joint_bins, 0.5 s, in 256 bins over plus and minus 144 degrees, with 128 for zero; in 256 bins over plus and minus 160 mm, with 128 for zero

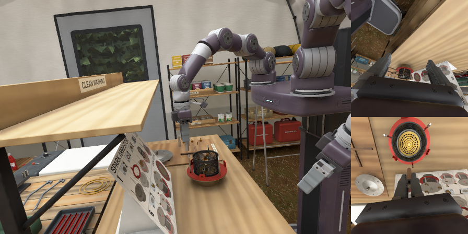R joints -31 55 13 63 0 49 23, 505 79 984, 0 0 -100, -13 99 0, 13. L joints 74 24 48 88 29 46 -159, 212 437 968, 24 -43 -87, 86 50 -1, 94. Torso joints 819. Base. Camera 554 886 1271, -2 -97 -23, -99 5 -10

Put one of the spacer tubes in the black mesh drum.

127 129 128 127 128 128 129 0 128 128 128 128 128 128 128 255 128 128 128 128
